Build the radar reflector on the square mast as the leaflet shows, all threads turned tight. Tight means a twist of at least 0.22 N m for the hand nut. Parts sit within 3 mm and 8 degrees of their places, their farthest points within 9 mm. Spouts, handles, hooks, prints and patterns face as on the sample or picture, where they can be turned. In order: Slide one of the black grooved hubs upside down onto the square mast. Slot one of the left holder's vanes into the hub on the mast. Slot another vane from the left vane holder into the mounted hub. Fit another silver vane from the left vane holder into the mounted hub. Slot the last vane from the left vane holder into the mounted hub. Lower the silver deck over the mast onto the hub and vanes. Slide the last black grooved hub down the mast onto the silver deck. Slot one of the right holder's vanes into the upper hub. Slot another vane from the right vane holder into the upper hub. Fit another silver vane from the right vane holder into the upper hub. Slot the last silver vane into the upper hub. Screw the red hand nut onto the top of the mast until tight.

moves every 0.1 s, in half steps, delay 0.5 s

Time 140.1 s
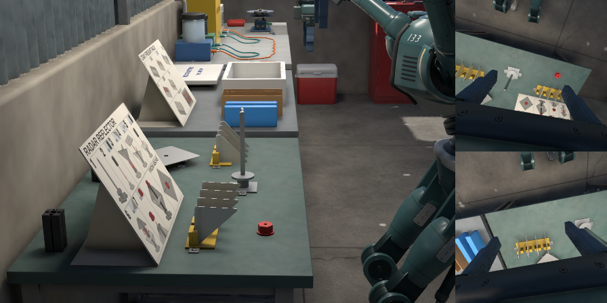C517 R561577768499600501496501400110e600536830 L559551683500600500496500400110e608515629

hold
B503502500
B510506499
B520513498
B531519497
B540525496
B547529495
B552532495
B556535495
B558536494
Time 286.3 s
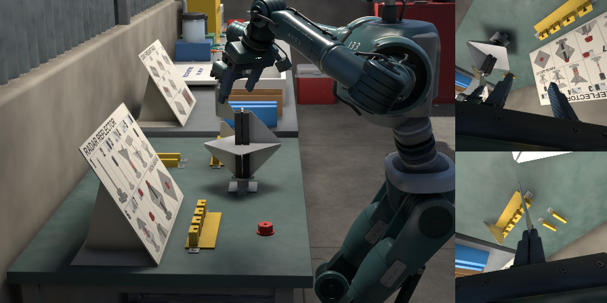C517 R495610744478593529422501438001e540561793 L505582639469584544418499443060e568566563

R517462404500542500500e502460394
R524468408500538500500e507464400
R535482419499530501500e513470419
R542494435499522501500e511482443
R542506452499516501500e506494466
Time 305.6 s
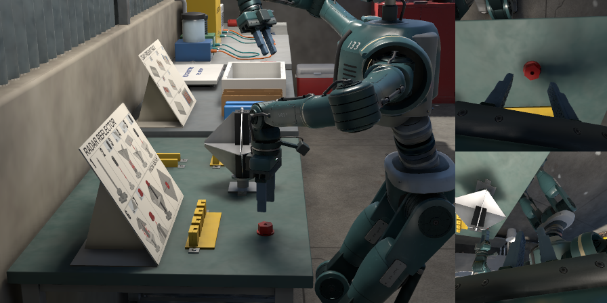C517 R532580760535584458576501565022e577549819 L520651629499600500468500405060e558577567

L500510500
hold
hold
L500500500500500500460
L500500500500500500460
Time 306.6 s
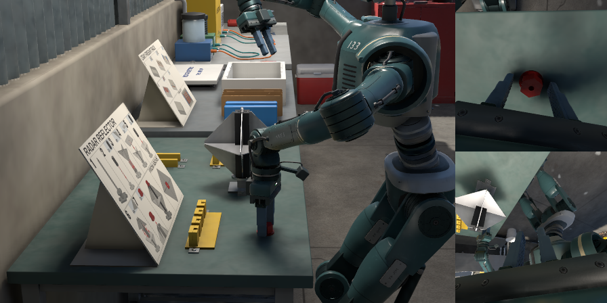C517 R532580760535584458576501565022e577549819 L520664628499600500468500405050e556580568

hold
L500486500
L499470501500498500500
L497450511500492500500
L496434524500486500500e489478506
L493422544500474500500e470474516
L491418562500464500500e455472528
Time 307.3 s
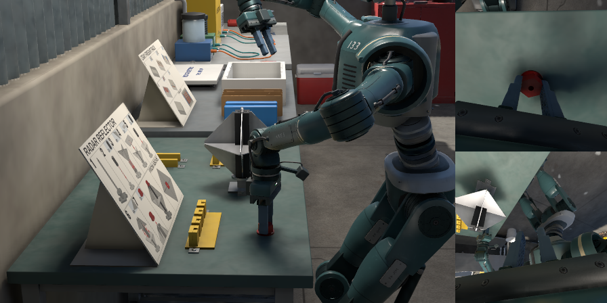C517 R532580760535584458576501565022e577549819 L520664628499600500468500405030e556580568

L489420576500458500500e439470541
L487422581500456500500
L487428581501452499500
L487428583503450500500
L487432586501450501500
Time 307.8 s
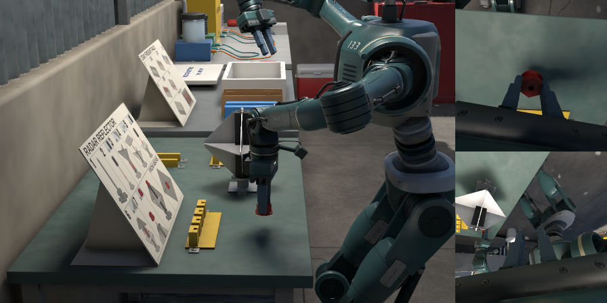C517 R532580760535584458576501565022e577549819 L519648635499600500482499402030e552575571

L487434586500450500500
L487434589500450500500e450452578
L487434589501450501500
L487436589501448501500
L487440589501448499500
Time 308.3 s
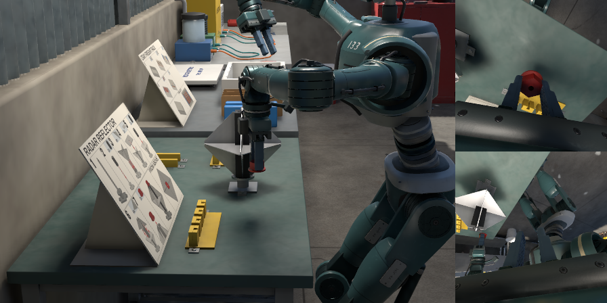C517 R532580760535584458576501565022e577549819 L516628656499600500523500403030e535566585

L486440590501446499500
L487444589501446501500
L489452585501450501500e491460585
L489464579501454501500
L490484566501462501500
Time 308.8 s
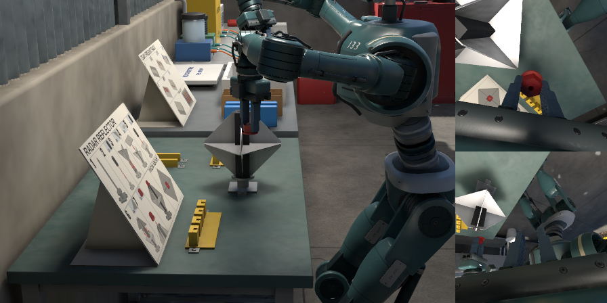C517 R532580760535584458576501565022e577549819 L513611679499600499564500423030e524555607

L493502549501472501500
L496514527500484500500
L497516511500492500500
L500512503
L500504500
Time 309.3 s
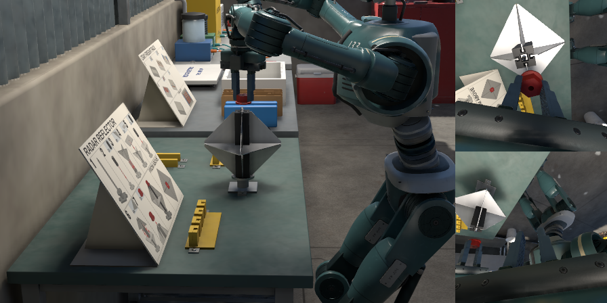C517 R532580760535584458576501565022e577549819 L510599701500600499591500458030e522547628

hold
hold
hold
hold
L501504499
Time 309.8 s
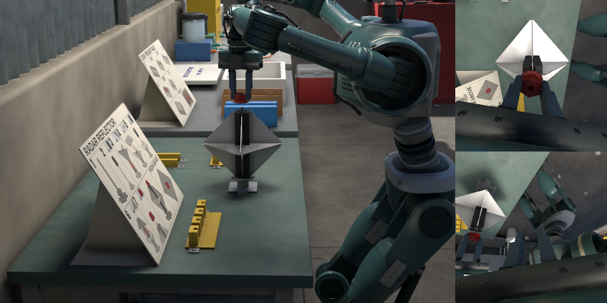C517 R532580760535584458576501565022e577549819 L510602706500600499595500468030e521548632

L503508500
L503512500
L503512500499500499500
L501512499
L500510500
L500510500
L500512500
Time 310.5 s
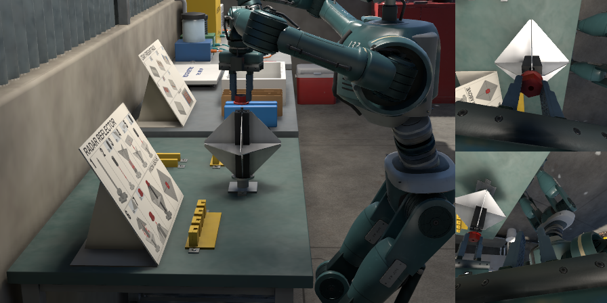C517 R532580760535584458576501565022e577549819 L510603706499600499595500468030e521548632

L500512500
L500512500
L501510499
L500510497500500500500
L500500500
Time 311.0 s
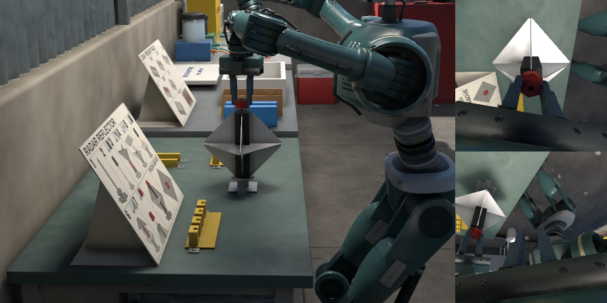C517 R532580760535584458576501565022e577549819 L510606706500600499595500468030e520550632

hold
hold
hold
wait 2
L500504497
L500508497500506500500
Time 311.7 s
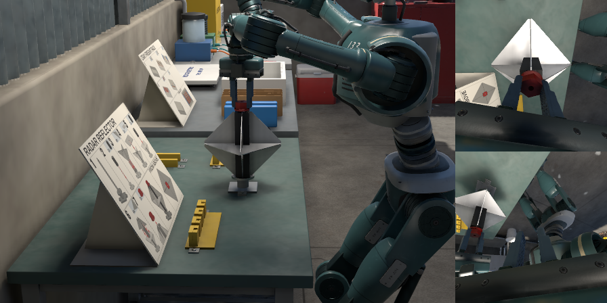C517 R532580760535584458576501565022e577549819 L510607706500600499595499468030e520550632

L500508497500532500500
L501508499500566500500
L501508499500592500500
L501506499500606497500
L500504497500612497500e496516496
L500502497500612497500
L500502497499612499500
L500502497500614497500
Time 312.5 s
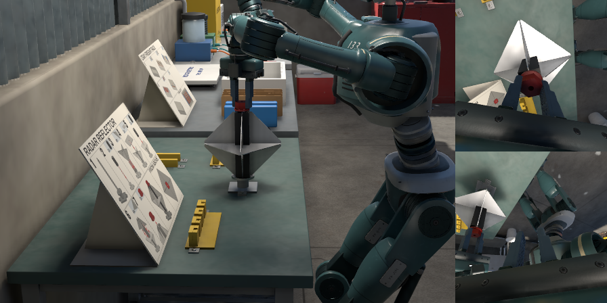C517 R532580760535584458576501565022e577549819 L510607706500600499575500434030e519553631

L500502497500612497500
L500502497499612499500e497512500
L500502497499612499500
L500502497499612499500
L500502497499610499500
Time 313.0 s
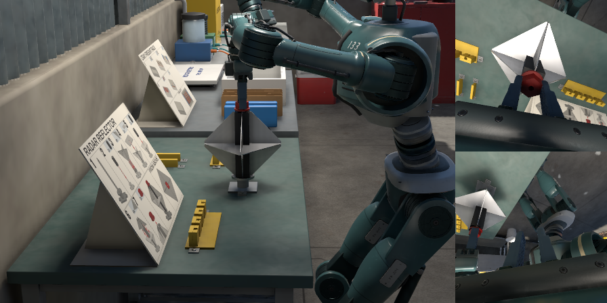C517 R532580760535584458576501565022e577549819 L510607706500600500485500401030e518558631

L500502497497612497500e497514503
L500502497497612497500
L500502497497612497500
L500502497499612499500e499508504
L500502497499612499500
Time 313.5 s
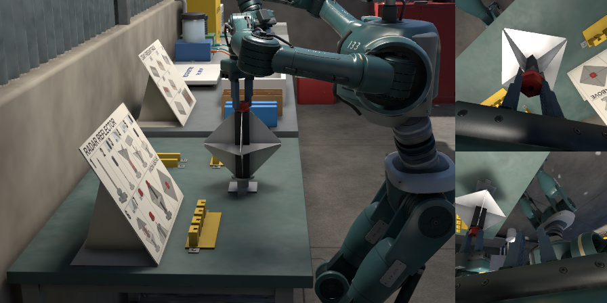C517 R532580760535584458576501565022e577549819 L510607706499600500409500459030e517562631

L500502497497612500500
L500504497497612500500
L500504497497612500500e499506504
L499504499497612500500
L500504500497612500500
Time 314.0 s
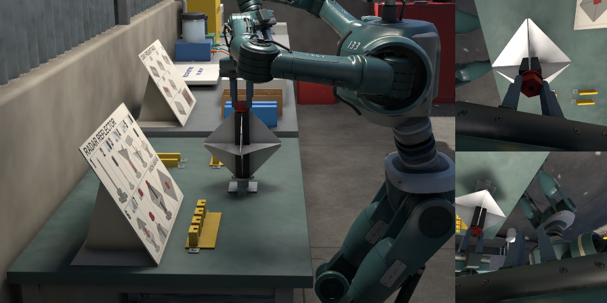C517 R532580760535584458576501565022e577549819 L510607706500600500416500555030e516564631

L501504499497612500500
L501504499497612500500
L501504499497610500500e500504500
L501504499497602500500
L501504499497586500500
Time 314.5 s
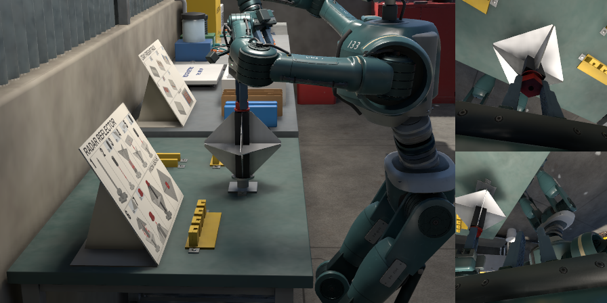C517 R532580760535584458576501565022e577549819 L510607706500600500501500600030e516567632

L501504499499552501500
L501502499499520501500
hold
hold
L500500500500500500500
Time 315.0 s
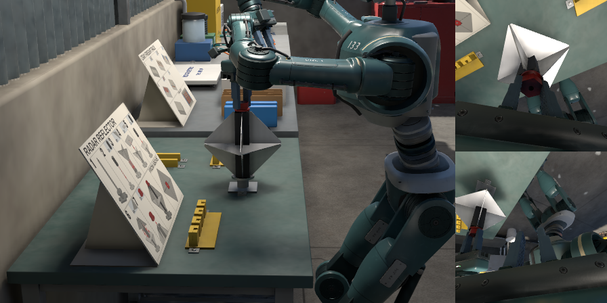C517 R532580760535584458576501565022e577549819 L510607706500600500580500560030e516569633

hold
hold
hold
L500500500500500500513
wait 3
L500500500500496500500
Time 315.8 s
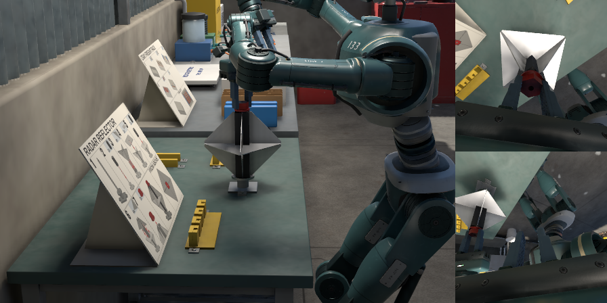C517 R532580760535584458576501565022e577549819 L510607706500600500585500553030e516569633

L500500500499470501500e503476497
L501502499499438501500e504466496
L501502499499410501500
L500502500500394500500
L497500500500384500500e501490499
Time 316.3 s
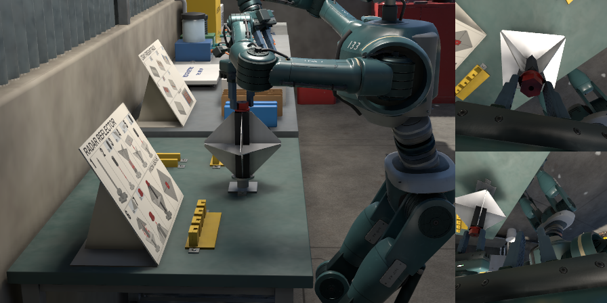C517 R532580760535584458576501565022e577549819 L510607706500600500584500554043e516569633

L499500499500382500500
L501500499500382500500
L500500500500382500500e503484497
L500500500499382501500
L500500500499382501500
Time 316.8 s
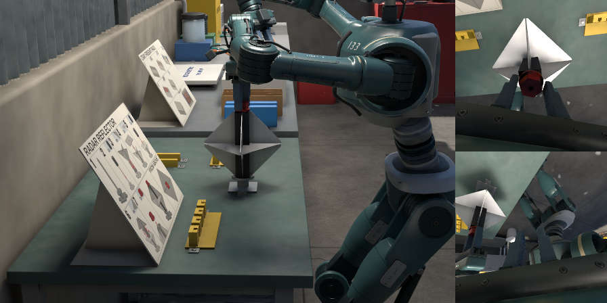C517 R532580760535584458576501565022e577549819 L510607706500600499521501598043e516564632

L501500501499384501500e503486500
L500500500500384500500
L500500500500382500500
L499500499500382500500e504482499
L500498500499384501500
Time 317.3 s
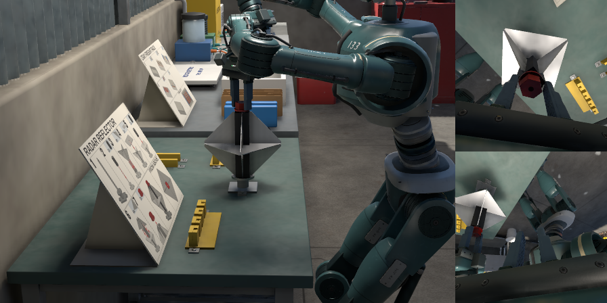C517 R532580760535584458576501565022e577549819 L510607706500600499426501567043e517561632

L500498500499384501500
L500500500500384500500
L500500500501382501500
L500500500500382503500
L500500500499382501500
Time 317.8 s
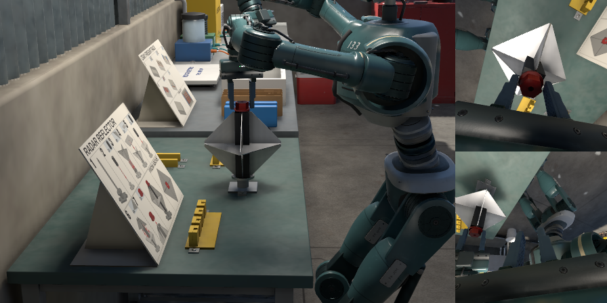C517 R532580760535584458576501565022e577549819 L510607706500600499405500469043e518556631

L500500500500384500500e507478501
L500500500500384500500
L500500500500384500500
L500500500500382500500e507478501
L500500500500392503500
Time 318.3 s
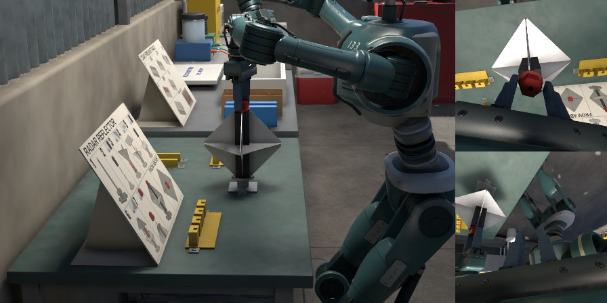C517 R532580760535584458576501565022e577549819 L510607706500600499479499402043e519553631

L500500500499406501500e513468504
L500500500500440500500
L500498500500474500500
hold
L500500500500500500460
